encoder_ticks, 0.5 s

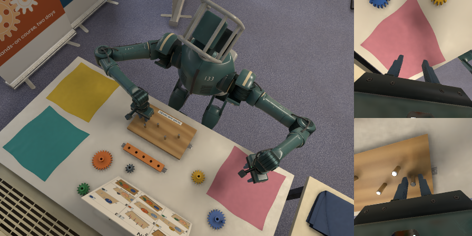R joints 96 47 -93 122 -86 89 75, 373 -159 847, 1 0 -100, 0 -100 0, 28. L joints 114 80 -94 104 -81 107 -25, 390 426 954, 3 0 -100, -77 -64 -2, 50. Torso joints 259. Base. Camera 763 208 1955, -39 -17 -90, -51 86 6
3144,2588,991,3438,1073,3061,2896,28,3348,2954,982,3228,1122,3263,1766,50,259,0,0,2048

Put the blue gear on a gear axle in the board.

3183,2587,997,3432,1113,3076,2892,28,3326,2929,982,3225,1069,3187,1978,50,259,0,0,2048
